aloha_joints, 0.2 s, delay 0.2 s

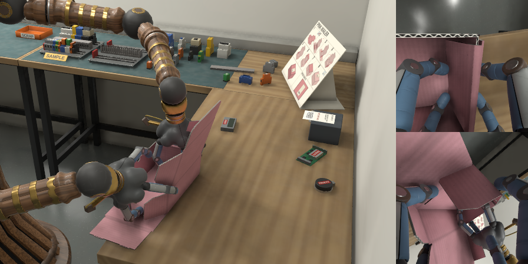R joints 53 52 -74 90 97 -73 -65, 729 -118 924, 6 81 -59, -5 59 81, 140, tips 0 -71 179, 90 0 179, 0 89 179, -95 -2 178. L joints 22 85 -101 80 79 -86 8, 769 98 878, 3 18 -98, -63 77 12, 73, tips 0 45 178, 45 -1 177, 1 -48 178, -43 0 177. Torso joints 315. Base. Camera 1182 -1114 1707, -25 84 -49, 96 30 2
[0.386, 1.476, -1.754, 1.388, 1.386, -1.508, 0.134, 0.38, 0.000, 0.045, 0.178, 0.045, -0.001, 0.177, 0.001, -0.048, 0.178, -0.043, 0.000, 0.177, 0.922, 0.909, -1.289, 1.578, 1.688, -1.280, -1.142, 0.72, 0.000, -0.071, 0.179, 0.090, 0.000, 0.179, 0.000, 0.089, 0.179, -0.095, -0.002, 0.178, 0.315, 0.000, 0.000, 0.000]

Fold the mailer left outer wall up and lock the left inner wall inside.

[0.385, 1.478, -1.748, 1.379, 1.396, -1.515, 0.129, 0.33, 0.000, 0.044, 0.178, 0.040, 0.000, 0.177, 0.000, -0.041, 0.177, -0.040, 0.000, 0.177, 0.919, 0.902, -1.291, 1.567, 1.692, -1.283, -1.162, 0.81, 0.000, -0.090, 0.179, 0.088, 0.000, 0.179, 0.000, 0.089, 0.179, -0.088, 0.000, 0.179, 0.314, 0.000, 0.000, 0.000]
